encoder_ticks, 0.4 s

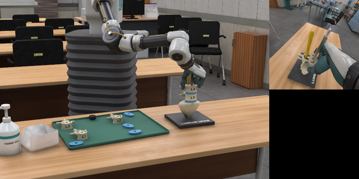R joints 25 45 70 80 -82 -35, 475 -433 167, -16 34 -93, 88 47 2, 41, tips 15 8 124, 15 85 126, 6 44 74, -10 41 62, -22 39 57. Torso joints 387. Base. Camera 492 -2028 575, -16 95 -26, 99 17 1
2329,2559,2846,2963,1116,1655,41,15,8,124,15,85,126,6,44,74,-10,41,62,-22,39,57,387,0,0,2048

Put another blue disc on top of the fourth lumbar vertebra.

2337,2581,2875,2978,1098,1688,33,15,13,124,16,80,126,6,44,73,-10,40,65,-21,39,59,387,0,0,2048
